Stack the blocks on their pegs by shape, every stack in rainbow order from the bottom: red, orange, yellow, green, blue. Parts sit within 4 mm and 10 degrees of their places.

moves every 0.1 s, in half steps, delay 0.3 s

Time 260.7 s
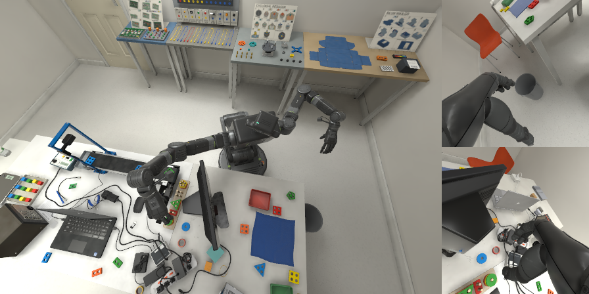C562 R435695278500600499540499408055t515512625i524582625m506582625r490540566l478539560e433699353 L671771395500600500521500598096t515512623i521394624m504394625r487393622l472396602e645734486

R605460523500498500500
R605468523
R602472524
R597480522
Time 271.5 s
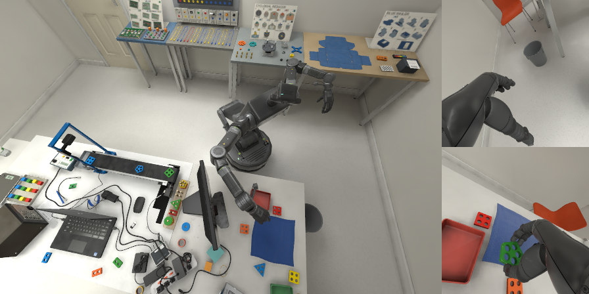C562 R544757278501600500587499451044t515517624i524576625m506576625r490543556l478542551e487722355 L695771484500600500488500599096t515512623i521394624m504394625r487393622l472396602e640734562

B500501499
B498506492
B496517480
B494530465
B492541451
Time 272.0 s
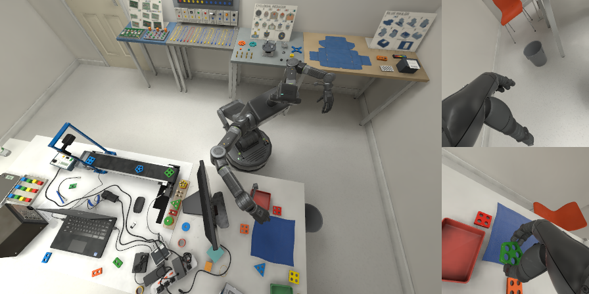C562 R544757278500600500587500451044t515517624i524576625m506576625r490543556l478542551e486722356 L695771484500600500489500599096t515512623i521394624m504394625r487393622l472396602e642734562

B490550440
B490557433
B489561428
B489562426
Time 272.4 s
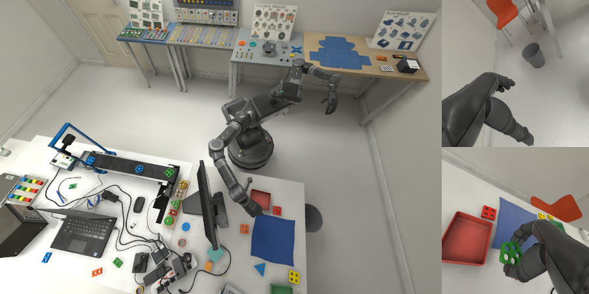C562 R529757294500600499580500439044t515517624i524576625m506576625r490543556l478542551e483722378 L708771477500600500503500600096t515512623i521394624m504394625r487393622l472396602e665734561

B490560429
B490556433
B491548442
B493539453
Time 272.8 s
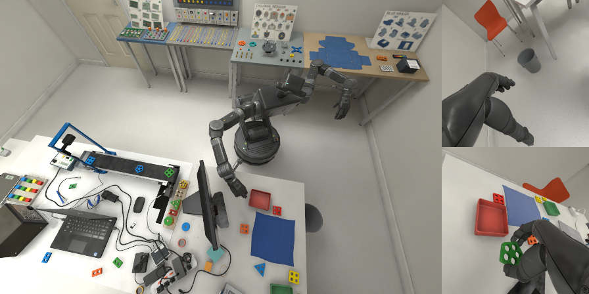C562 R511757323500600499564499423044t515517624i524576625m506576625r490543556l478542551e485722414 L725771462500600499524501597096t515512623i521394624m504394625r487393622l472396602e702734554

B495528467
B496516481
B498503489
B497491482
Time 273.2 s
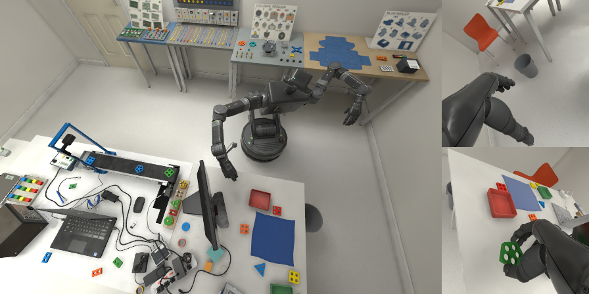C562 R504757342500600499554499416044t515517624i524576625m506576625r490543556l478542551e491722438 L735771451500600499537501593096t515512623i521394624m504394625r487393622l472396602e726734544

B493482465
B490477451
B490476449
B492480457
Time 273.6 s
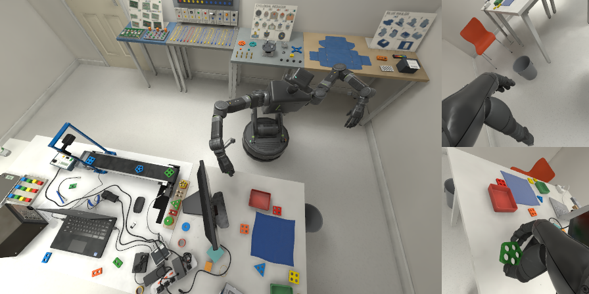C562 R495757349500600500549500413044t515517624i524576625m506576625r490543556l478542551e484722447 L732771445500600500542500591096t515512623i521394624m504394625r487393622l472396602e725734539

B495488474
B499494492
B504490505
B508479510
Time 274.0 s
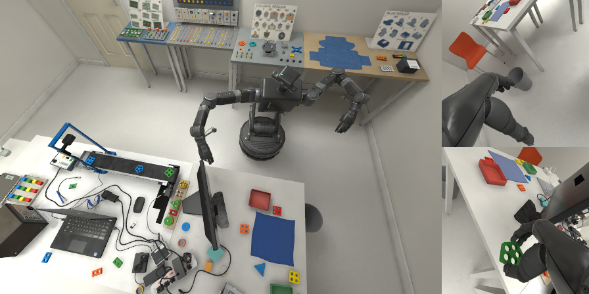C562 R464757371500600499536499407044t515517624i524576625m506576625r490543556l478542551e469722468 L712770434500600499554500584096t515512623i521394624m504394625r487393622l472396602e720734528

B511466513
B515455516
B518448518
B520442521
